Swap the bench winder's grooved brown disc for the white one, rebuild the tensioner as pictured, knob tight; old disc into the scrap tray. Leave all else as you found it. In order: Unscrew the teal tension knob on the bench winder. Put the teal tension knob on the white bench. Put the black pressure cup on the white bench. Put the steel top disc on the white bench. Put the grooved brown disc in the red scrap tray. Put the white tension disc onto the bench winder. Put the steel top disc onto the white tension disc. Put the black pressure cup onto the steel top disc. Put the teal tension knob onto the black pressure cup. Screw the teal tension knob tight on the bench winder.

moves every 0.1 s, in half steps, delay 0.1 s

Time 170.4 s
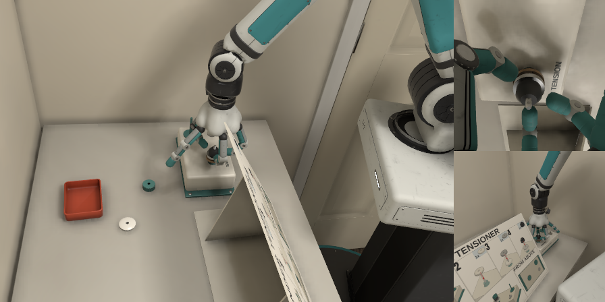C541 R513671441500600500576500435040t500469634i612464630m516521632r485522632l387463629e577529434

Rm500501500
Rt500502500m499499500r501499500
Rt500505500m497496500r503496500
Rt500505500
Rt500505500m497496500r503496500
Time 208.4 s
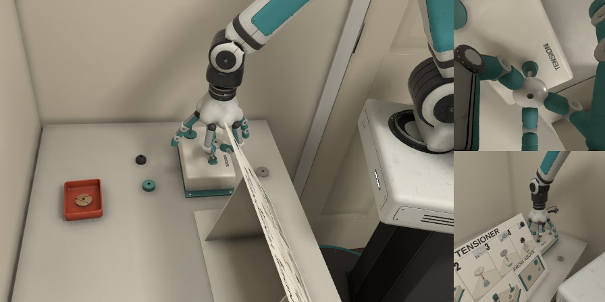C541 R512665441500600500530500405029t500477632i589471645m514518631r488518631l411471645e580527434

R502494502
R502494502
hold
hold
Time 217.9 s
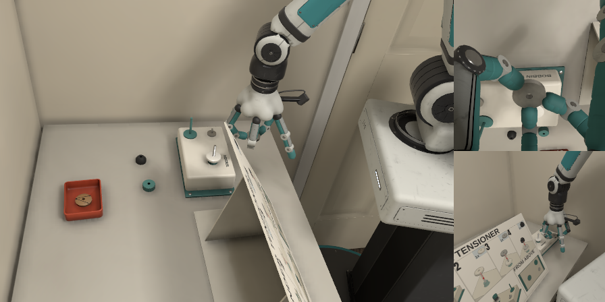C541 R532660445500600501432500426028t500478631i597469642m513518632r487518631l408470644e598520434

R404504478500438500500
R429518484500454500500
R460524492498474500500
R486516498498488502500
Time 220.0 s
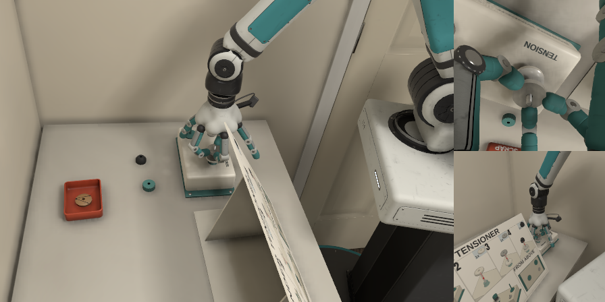C541 R512670441500600500469500405028t500478631i597469642m513518632r487518631l410471645e577529434

R502508502
R502510502m495491494l501500500
R502508502
R502508502
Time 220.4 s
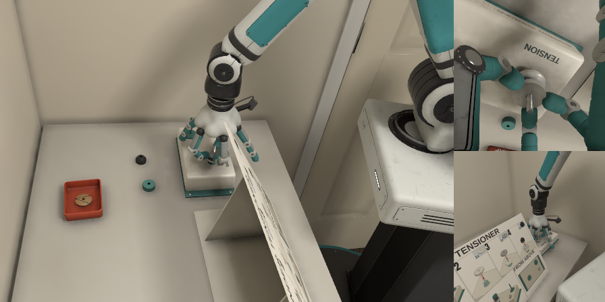C541 R512673441500600500469500405028t500478631i597469642m513518632r487518631l410471645e576530434

R502508500
hold
R502502502
hold
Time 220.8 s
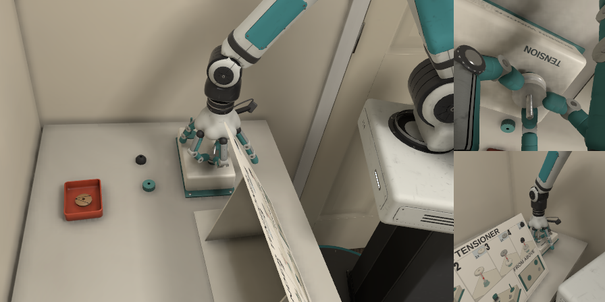C541 R512674441500600500469500405028t500478631i597469642m513517631r488518631l411471645e575531434

hold
R502498502
hold
hold
Rm494492494r504491494
R502498502
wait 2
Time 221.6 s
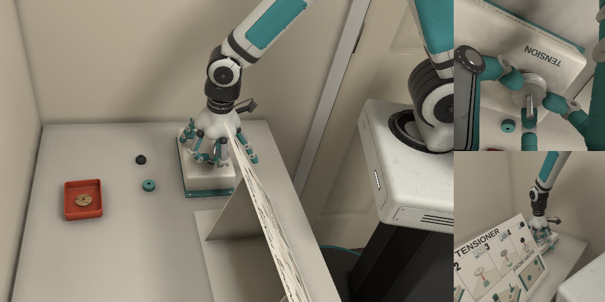C541 R512674441500600500469500405028t500478631i597469642m513518631r487517631l411471645e575531435

hold
Rt500509495r505492495
R502500502t500505498m497496498r503496498
R502502500t500500499m500499500r500499500
Rt500499500m500501500r499500500
Rm501501500r499501500
Rt500499500
R502500502500498500500m501501500r499501500
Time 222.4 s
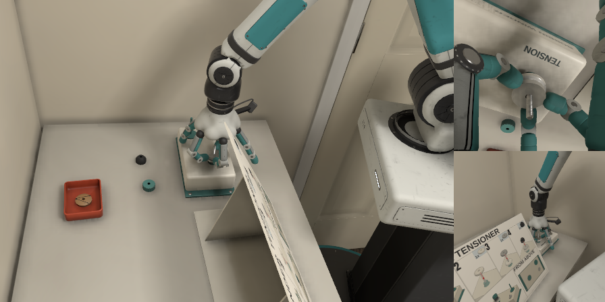C541 R512674441500600500469500405031t500476632i597469642m514519632r486518632l411471645e574531434

Rt500496500m503503500r498503500
R502492502t500496499r498504499
R502466502t500498500i503499498m502503500r498503500l496499498
R498442502t500499500i509497494l487496493
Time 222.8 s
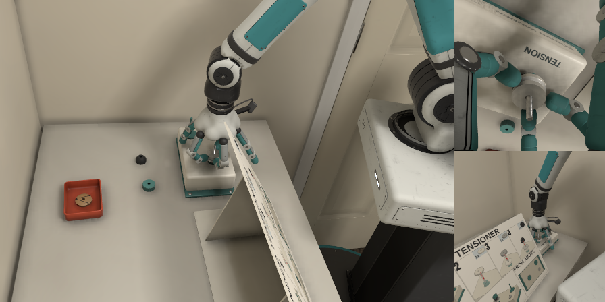C541 R512674441500600500470500405037t500472632i597469642m516521632r484521632l411471645e575530434

R481430505500486500500t500500501i512496491r499501501l487496492
R457434510500468500500i511496491m500501501r500501501l487496492
R436458516500454500500l488496491
R424482517500444500500i505498495l490497492
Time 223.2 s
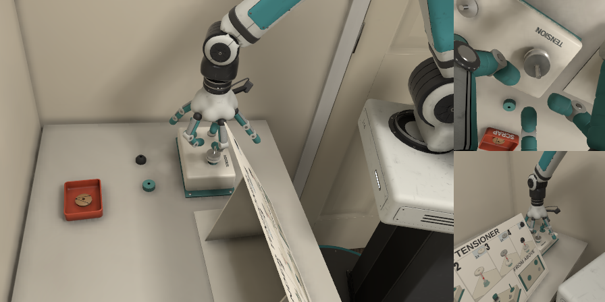C541 R508660442500600500482500402040t500472632i607466634m517523632r483523632l398467638e581527434

R420494518500438500500t500499500
R420498518500438500500
R420498518498438500500
R420504518498438502500i501500499
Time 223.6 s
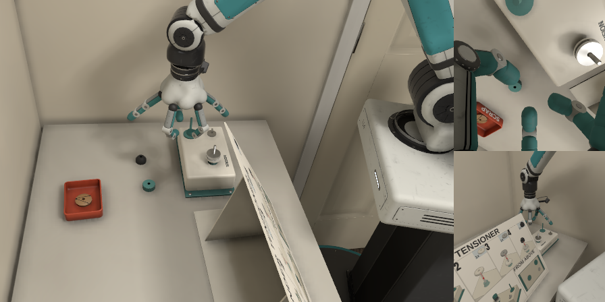C541 R490658445501600500527500404041t500471632i612464630m517523633r483523632l388464630e570534436

R424524517500442502500l499500499
R432546516500446502500
R449572512500460502500
R471586508500476502500
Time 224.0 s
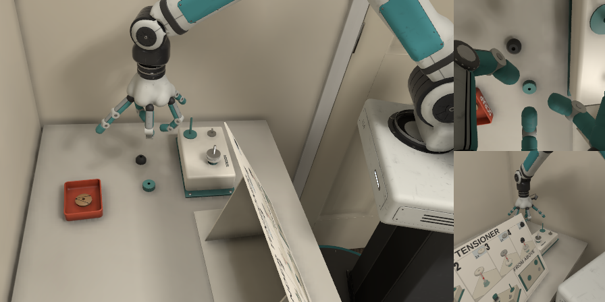C541 R472663449501600500566499425042t500471632i612464629m517523633r483523632l387464629e557545438

R488578504500488502500
R498558500
R502530500
hold
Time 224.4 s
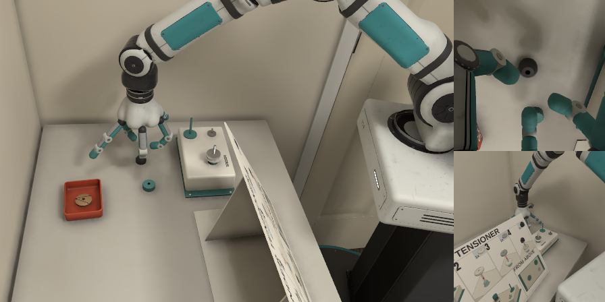C541 R468680450501600500575500434042t500471632i613464629m517523633r483523632l387464629e549556439

R502498502
hold
R500502502t500502500m500499500r501499500
R500520502t500503499i499500501m499498499r501498499l501500501
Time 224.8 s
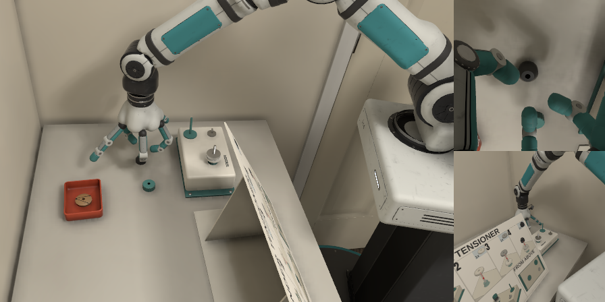C541 R468681450500600500575500433042t500471632i613464629m517523633r483523632l387464629e549557439

R498538502t500501500i500499500m500499500r500499500l500499500
R500542500
R502534500t500500501
R502524502
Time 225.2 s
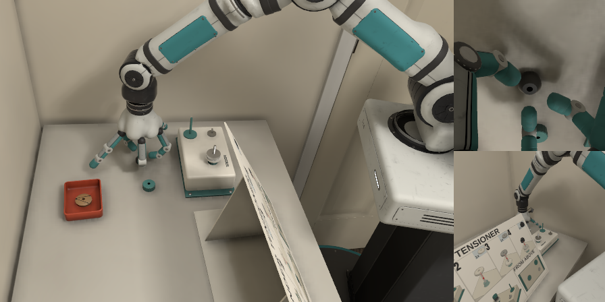C541 R468688450500600500574500433039t500472632i613463629m516522633r484522632l387463629e546561440

R502514502i500501500l500501500
R502508502
hold
hold
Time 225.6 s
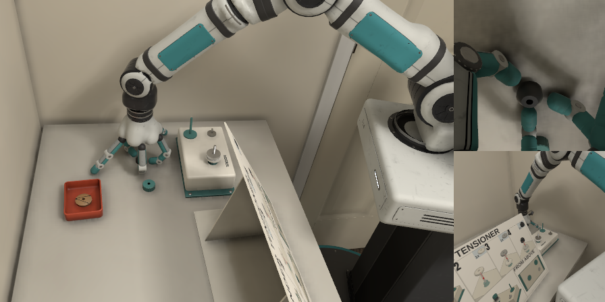C541 R468692450500600500574500433039t500473632i612464629m516522632r484522632l387464629e545563440

Rt500503500m498498500r502498500
Rt500505500m497496500r503497500
Rr503497500
R502500500t500504500m497496500r503497500
Rt500503501m497497501r503497501
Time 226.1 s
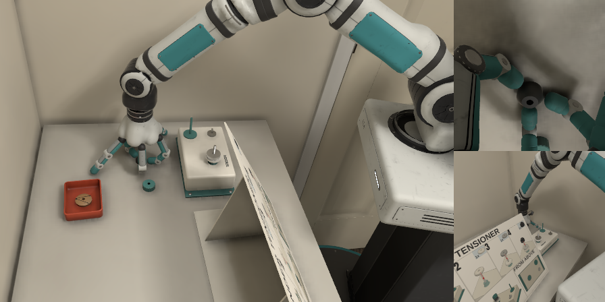C541 R467692450500600500574500433031t500477632i613464629m514519632r486519632l387464629e545563440

Rt500503501m497497501r502497501
Rt500504501m497496501r502496501
Rt500500499m500499500r500499500
Rt500503497i498500502m498497497r502497497l502500502
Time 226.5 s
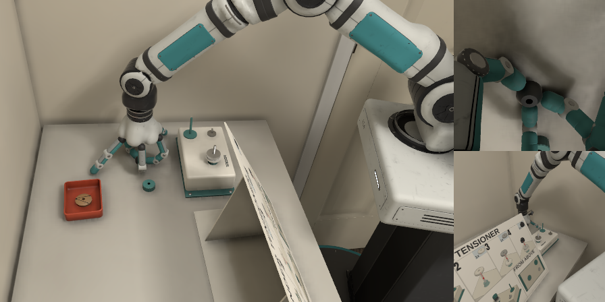C541 R467692450500600500574500433024t500480633i613464629m512516633r488517633l387464629e545563440

Rt500506495i496501504m496495495r504495495l506501505
Rt500509494i494502505m495493495r505493495
Ri494502505l506502505
Ri494502505l506502505
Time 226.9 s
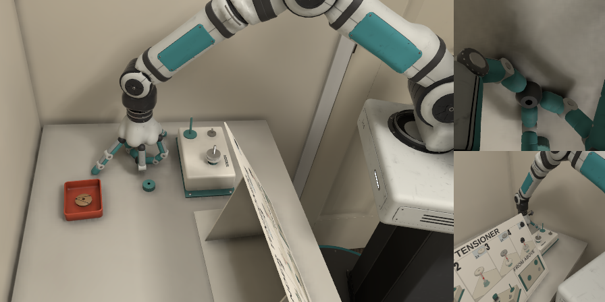C541 R467692450500600500574500433022t500481632i609464632m511515632r489516631l391464632e545563440

Ri494502505
Rl506502505
hold
Ri494502505l506502505
R504484501
R504454501
